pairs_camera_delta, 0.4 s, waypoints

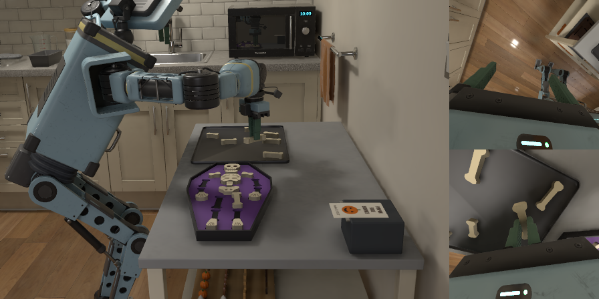R 101 -46 1699, 4 95 31, 52 24 -82, 13. L -269 -487 2272, 3 95 31, 32 28 -91, 110. Base. Camera 555, -3 -95 -31

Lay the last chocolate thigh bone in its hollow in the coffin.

R: position x=-40 y=+46 z=-135 rotation rx=-0.6 ry=-15.9 rz=-4.4 grip=-4 | L: position x=+0 y=+0 z=+0 rotation rx=+0.1 ry=+0.0 rz=+0.0 | base forward=+0 left=+0 turn_left=+0.0
